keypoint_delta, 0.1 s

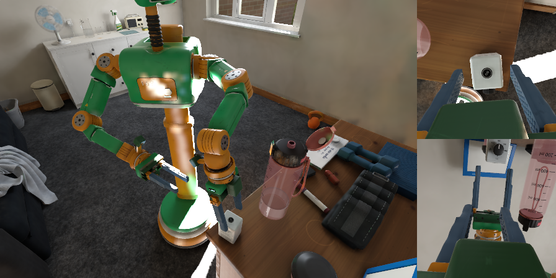R -91 457 372, 82 1 -57, 57 1 82, 36. L 50 489 292, 20 97 -15, -59 -1 -81, 63. Camera 585, -1 63 78, 100 2 0

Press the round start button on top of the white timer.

R500500500 L500500500520500528479499471
